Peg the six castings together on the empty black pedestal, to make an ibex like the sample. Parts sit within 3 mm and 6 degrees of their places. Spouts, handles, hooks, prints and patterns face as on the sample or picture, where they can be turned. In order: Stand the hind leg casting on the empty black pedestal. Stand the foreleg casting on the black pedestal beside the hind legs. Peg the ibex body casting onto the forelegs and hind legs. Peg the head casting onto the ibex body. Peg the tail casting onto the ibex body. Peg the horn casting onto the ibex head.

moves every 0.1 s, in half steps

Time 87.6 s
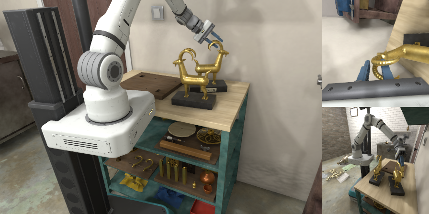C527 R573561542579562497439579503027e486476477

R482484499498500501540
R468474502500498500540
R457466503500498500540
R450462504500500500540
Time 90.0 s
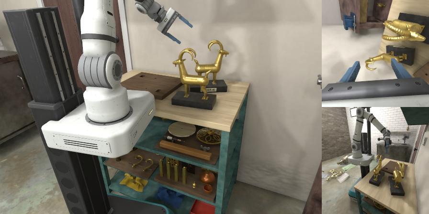C527 R528544521579562497438579503080e460455450

done
